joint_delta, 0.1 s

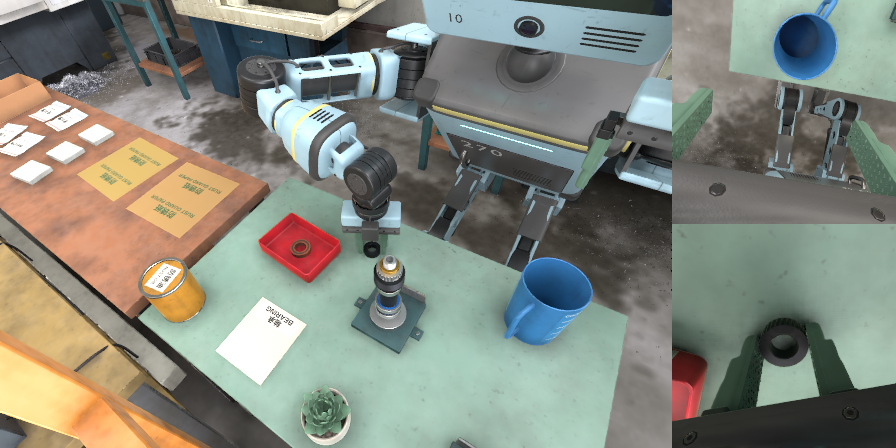R joints 141 40 -105 126 -87 79 -125, 431 -148 14, 0 0 -100, -49 87 0, 36. L joints 159 44 -70 114 129 -115 82, 384 199 306, 0 0 -100, 0 -100 0, 110. Torso joints 195. Base. Camera 823 114 625, -49 -45 -74, -59 80 -9

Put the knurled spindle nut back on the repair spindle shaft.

R505501505500507504499490 B500500500
